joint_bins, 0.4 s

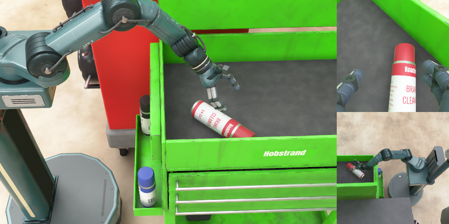R joints 32 -46 55 85 -84 28 -144, 695 -55 989, 63 -33 -71, -57 -81 -13, 79, tips 0 -47 122, 10 46 123, -10 46 123. Torso joints 776. Camera 487 -829 1856, 1 64 -77, 100 -3 -1

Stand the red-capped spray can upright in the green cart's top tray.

111 167 161 94 146 119 116 190 128 128 128 128 128 128 128 128 128 128
